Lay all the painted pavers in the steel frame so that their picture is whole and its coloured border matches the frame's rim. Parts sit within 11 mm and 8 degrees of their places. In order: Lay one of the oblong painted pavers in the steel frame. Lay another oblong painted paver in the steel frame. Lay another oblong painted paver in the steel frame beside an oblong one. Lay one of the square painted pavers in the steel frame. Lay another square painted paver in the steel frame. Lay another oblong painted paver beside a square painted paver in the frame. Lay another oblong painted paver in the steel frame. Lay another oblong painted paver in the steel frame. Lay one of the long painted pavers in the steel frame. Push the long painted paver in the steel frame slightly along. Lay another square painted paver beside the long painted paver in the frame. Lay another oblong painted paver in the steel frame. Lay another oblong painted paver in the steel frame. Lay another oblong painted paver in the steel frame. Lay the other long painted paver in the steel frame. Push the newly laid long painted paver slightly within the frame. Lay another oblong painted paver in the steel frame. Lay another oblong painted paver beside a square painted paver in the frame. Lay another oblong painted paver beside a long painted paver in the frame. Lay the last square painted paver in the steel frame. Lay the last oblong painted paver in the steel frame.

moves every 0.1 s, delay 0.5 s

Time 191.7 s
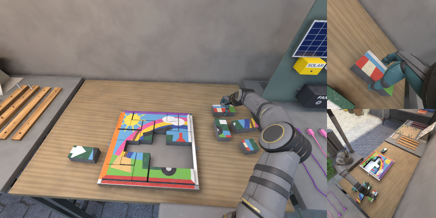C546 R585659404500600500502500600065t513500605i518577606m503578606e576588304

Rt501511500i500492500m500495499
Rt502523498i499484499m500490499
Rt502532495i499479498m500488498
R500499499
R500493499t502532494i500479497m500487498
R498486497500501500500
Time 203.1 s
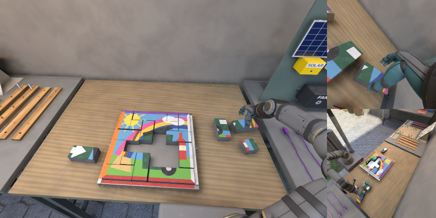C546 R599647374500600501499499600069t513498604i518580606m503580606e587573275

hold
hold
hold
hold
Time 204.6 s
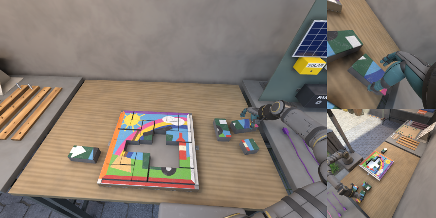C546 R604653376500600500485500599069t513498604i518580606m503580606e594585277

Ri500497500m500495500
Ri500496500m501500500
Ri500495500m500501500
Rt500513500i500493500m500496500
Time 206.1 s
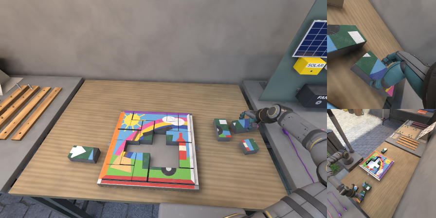C546 R603658376500600500485500599053t513507605i517572605m503572605e595587277

R430491482500456500500e505514506
R429495482500455500500
R428498482500455500500
R429499482500455500500
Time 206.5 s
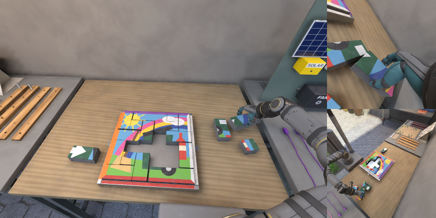C546 R598649375500600500473500596053t513507605i517572605m503572605e595584274

R429499482499455501500
R429498482499455501500
R429498481499455501500
R429498481500455500500e478511540
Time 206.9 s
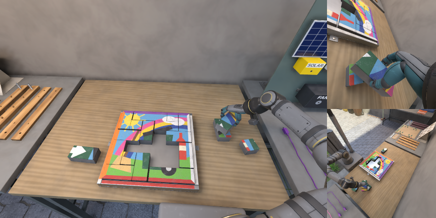C546 R574643369500600500428500570053t513507605i517572605m503572605e596587275

R429498481500455500500
R430498482500456500500
R429497482500456500500
R430498482500456500500
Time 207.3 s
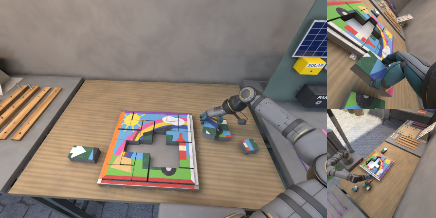C546 R550643363500600500403500525053t513507605i517572605m503572605e594591284

R430498482500455501500
R430498482500456501500t501533493i500478497m501488498e438511539
R430497481500456501500
R430497481500456500500
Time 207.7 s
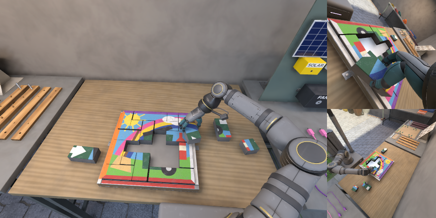C546 R527643357500600500404500474053t513507605i517572605m503572605e586594297

R432498481500457500500
R436498483500459500500
R447498485500467500500
R461498488500475500500
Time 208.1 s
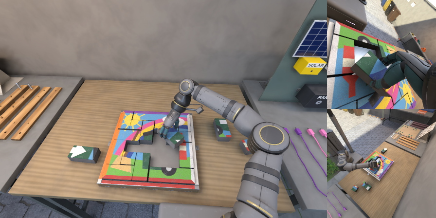C546 R504643352500600500429500430053t513507605i517572605m503572605e569596311

R478501493501486500500
R490503497
R498503499
hold
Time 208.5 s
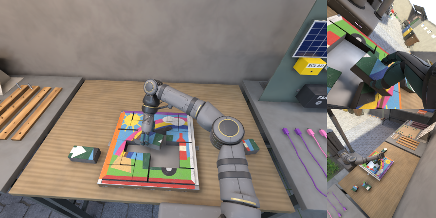C546 R484644347500600500466500406053t512507605i518571605m503572605e543599319

hold
hold
hold
hold
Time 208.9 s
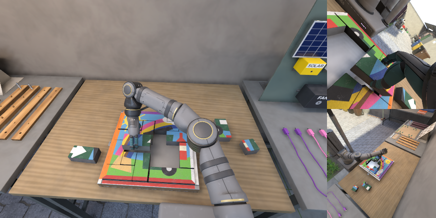C546 R471645344500600500493500400053t511507604i518571605m503572605e528601318

hold
R502499501493500500500
R504500502487501501500
R503503502487501501500t504533493
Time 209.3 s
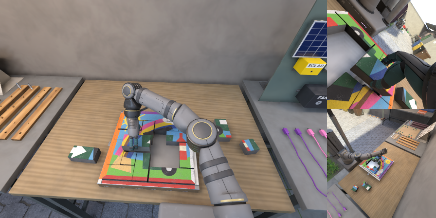C546 R471645344500600500493500400053t511507604i518571605m503572605e528601318

R503505501e488507499
R502505503497500500500e488501497
R502502506501500500500e489494497
R501501503507500499500e503483498
R501503498513500499500
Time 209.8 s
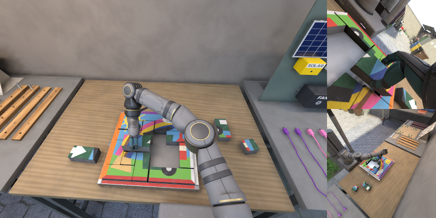C546 R471646344500600494493494400053t511507604i518571605m503572605e525603318

R501508495512500499500
R501511496
R501510497
R501507499
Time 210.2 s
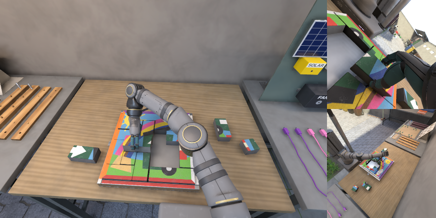C546 R471648345499599487492487401053t513507605i518571605m503572605e521604317

hold
hold
hold
hold
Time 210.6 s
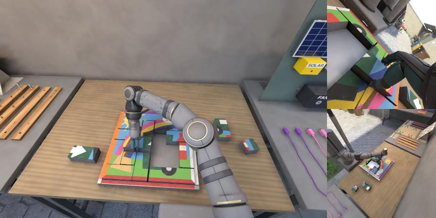C546 R471650344501600499493499400053t513507605i518571605m503572605e526599318

hold
hold
hold
R501497499
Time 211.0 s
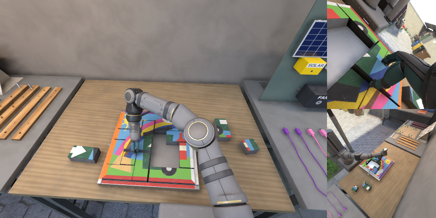C546 R471653344501600499492499400053t513507605i518571605m503572605e527599318

hold
hold
hold
R501499500t501525496i500483498m500491498
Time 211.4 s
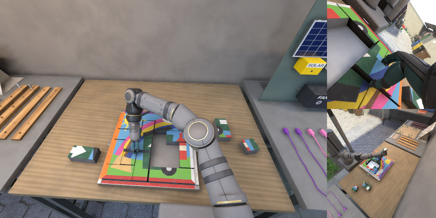C546 R471653344501600499492499400053t513507605i518571605m503572605e527599318

Rt500509500i500494500m500497500
Rt500499500i500501500m500501500
R502497499t500499500
R503493500t500499500i500502500m500502500
R506489501500502500500t500494500i500507500m500506500
R517485504500507500500t500491500i500510500m500510500
R531484508500513500500t500494500i500507500m500507500
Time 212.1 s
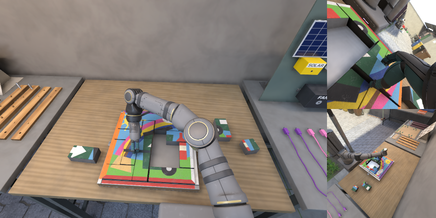C546 R471653344501600499492499400054t513506605i518572605m503572605e527599318

R550487513500521501500i500502500m500502500
R564492517500527501500
R574497519500531500500
R578499520500533500500
